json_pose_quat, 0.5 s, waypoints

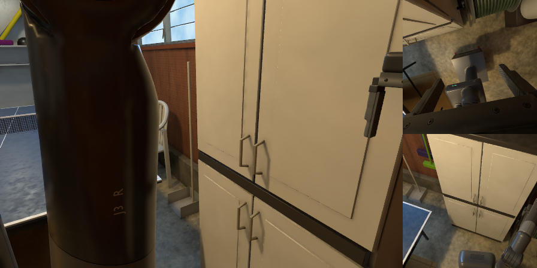R 468 -104 1238, 0 0 -100, 0 -100 0, 110. Camera 34 -214 1362, 50 80 -32, 85 -53 -2
{"arm": {"position": [0.468, -0.104, 1.238], "rotation": [0.000, 1.000, 0.000, 0.000], "gripper": 0.110}}

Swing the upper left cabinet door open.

{"arm": {"position": [0.472, -0.023, 1.208], "rotation": [0.002, 0.996, -0.069, 0.064], "gripper": 0.101}}
